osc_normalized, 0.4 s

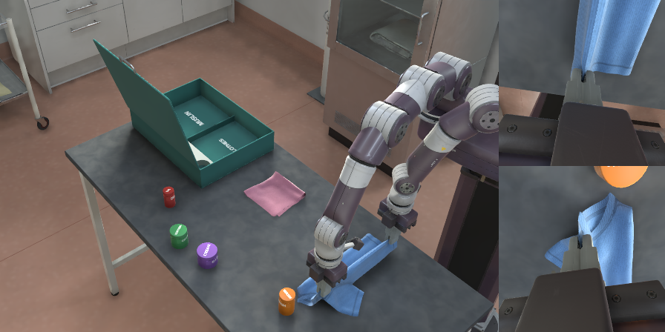R 553 -206 74, 0 0 -100, -21 -98 0, 4. L 286 -155 76, 0 0 -100, -21 -98 0, 4. Base. Camera 1388 226 1317, -58 -47 -66, -63 78 0

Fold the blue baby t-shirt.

[-0.033, -0.168, 0.188, 0.000, 0.000, 0.000, 0.98, -0.036, -0.163, 0.187, 0.000, -0.003, 0.000, 0.95, 0.000, 0.000, 0.000]
